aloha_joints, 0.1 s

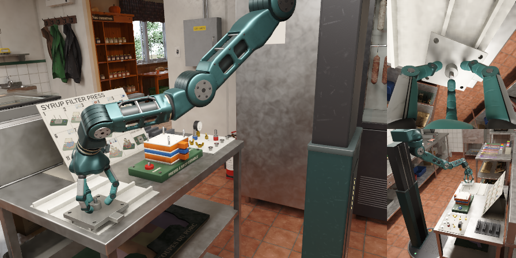R joints -62 45 42 -39 -76 -103, 394 454 41, 0 0 -100, -99 14 0, 44, tips 0 -30 152, 26 15 153, -26 15 152. Torso joints 791. Base. Camera -231 902 435, 53 -80 -27, -84 -54 -4
[-1.087, 0.785, 0.735, -0.674, -1.319, -1.806, 0.29, 0.000, -0.030, 0.152, 0.026, 0.015, 0.153, -0.026, 0.015, 0.152, 0.791, 0.000, 0.000, 0.000]

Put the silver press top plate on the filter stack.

[-1.087, 0.785, 0.732, -0.676, -1.317, -1.803, 0.30, 0.000, -0.030, 0.152, 0.026, 0.015, 0.153, -0.026, 0.015, 0.152, 0.791, 0.000, 0.000, 0.000]
